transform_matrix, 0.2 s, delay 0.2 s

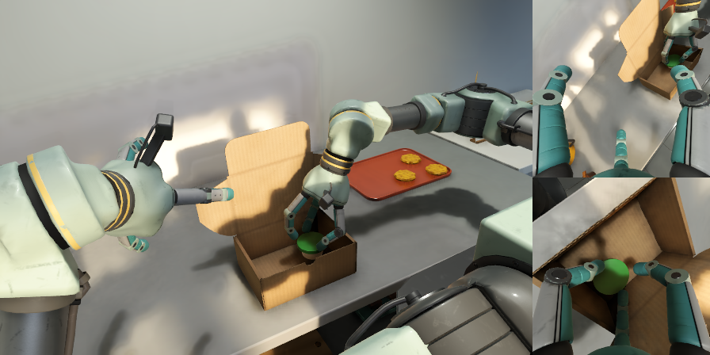R 457 133 74, 4 42 -91, 91 36 21, 51, tips 0 -35 146, 24 14 144, -30 21 146. L 389 383 295, 74 -45 -50, -53 -85 -2, 142, tips 0 82 147, 71 -41 147, -71 -41 147. Base. Camera -84 423 554, 81 -32 -48, -42 -90 -10
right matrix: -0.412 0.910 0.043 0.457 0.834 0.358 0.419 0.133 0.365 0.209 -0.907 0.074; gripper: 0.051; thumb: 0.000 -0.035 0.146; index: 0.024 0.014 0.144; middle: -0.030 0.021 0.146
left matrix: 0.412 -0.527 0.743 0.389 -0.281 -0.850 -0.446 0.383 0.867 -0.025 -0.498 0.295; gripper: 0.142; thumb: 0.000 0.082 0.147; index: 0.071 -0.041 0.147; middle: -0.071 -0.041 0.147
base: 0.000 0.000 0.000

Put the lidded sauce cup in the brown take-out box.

right matrix: -0.411 0.911 0.046 0.457 0.835 0.356 0.419 0.136 0.365 0.210 -0.907 0.058; gripper: 0.065; thumb: 0.000 -0.042 0.147; index: 0.036 0.021 0.147; middle: -0.036 0.021 0.146
left matrix: 0.413 -0.527 0.743 0.389 -0.282 -0.850 -0.446 0.383 0.866 -0.025 -0.499 0.295
